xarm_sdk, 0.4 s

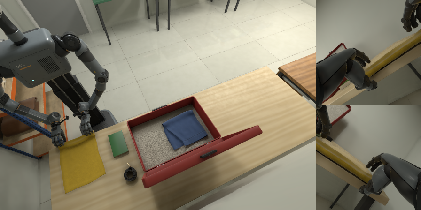R 314 -202 25, 70 -12 -70, 69 -12 71, 61, tips 17 9 124, 27 86 124, 6 86 125, -16 86 121. L 342 -8 22, 70 -12 -71, -70 12 -71, 62, tips 17 -8 123, 27 -86 125, 6 -86 125, -16 -86 121. Base. Camera 1069 229 1172, -46 26 -85, 54 84 -4
right.set_servo_cartesian([313.9, -202.1, 25.3, 134.7, -0.2, 80.4])
right.set_gripper_position(544)
right.move_thumb(17.1, 8.5, 123.7)
right.move_index(27.2, 86.5, 124.5)
right.move_middle(5.6, 86.4, 125.0)
right.move_ring(-16.1, 85.8, 121.1)
left.set_servo_cartesian([341.7, -8.1, 21.5, -134.9, 0.0, -99.4])
left.set_gripper_position(550)
left.move_thumb(17.0, -7.6, 123.5)
left.move_index(27.2, -86.3, 125.0)
left.move_middle(5.6, -86.3, 124.8)
left.move_ring(-16.1, -85.6, 120.7)
base.move(0.0, 0.0, 0.0)

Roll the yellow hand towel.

right.set_servo_cartesian([314.5, -202.5, 17.6, 124.7, -0.3, 80.5])
right.set_gripper_position(377)
right.move_thumb(17.1, 25.5, 122.3)
right.move_index(25.8, 74.8, 124.6)
right.move_middle(5.6, 80.1, 124.4)
right.move_ring(-15.9, 81.3, 121.1)
left.set_servo_cartesian([342.0, -7.8, 14.3, -125.1, 0.0, -99.0])
left.set_gripper_position(455)
left.move_thumb(17.0, -15.5, 123.6)
left.move_index(27.1, -82.1, 125.1)
left.move_middle(5.6, -82.4, 124.8)
left.move_ring(-15.9, -81.4, 120.7)
base.move(-0.1, 0.0, 0.0)
